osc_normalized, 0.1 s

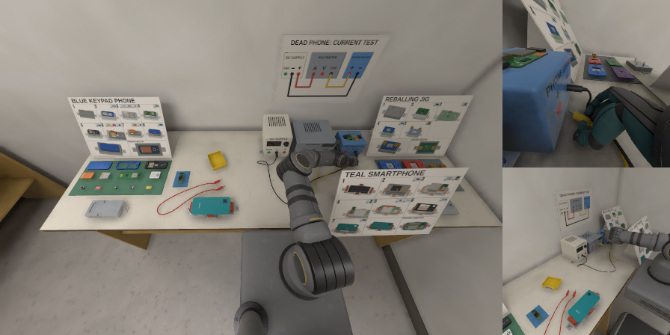R 562 -349 3, 60 -21 -78, -33 -95 0, 6, tips 15 26 90, 15 52 91, 5 36 62. Base. Camera 12 158 735, 57 0 -82, 0 -100 0

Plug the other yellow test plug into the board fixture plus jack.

[-0.001, -0.003, -0.010, 0.000, 0.000, 0.000, 0.80, 0.000, -0.008, 0.004, -0.006, 0.017, 0.008, 0.000, 0.000, 0.000, 0.000, 0.000, 0.000]
